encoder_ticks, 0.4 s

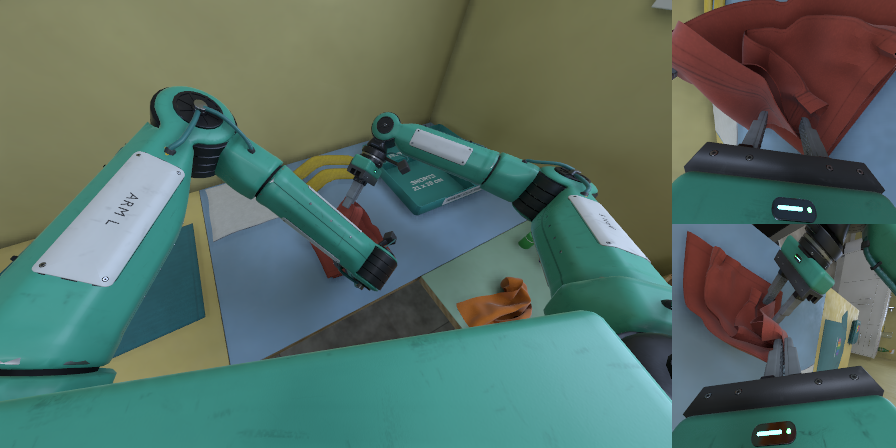R joints 72 38 -75 90 122 -87 7, 538 -102 140, -50 54 -68, -47 49 73, 3. L joints 98 -12 -124 111 -122 92 59, 460 -65 40, 67 23 -71, -67 -23 -71, 47. Torso joints 563. Base. Head -8 52. Camera 130 -12 586, 61 -8 -79, -14 -99 0
2867,2481,1196,3071,3440,1054,2123,3,3167,1915,638,3307,659,3090,2721,47,563,0,0,2048,1958,2639

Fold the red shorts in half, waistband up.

2867,2481,1196,3071,3440,1053,2123,6,3169,1923,635,3304,655,3083,2713,47,563,0,0,2048,1958,2639
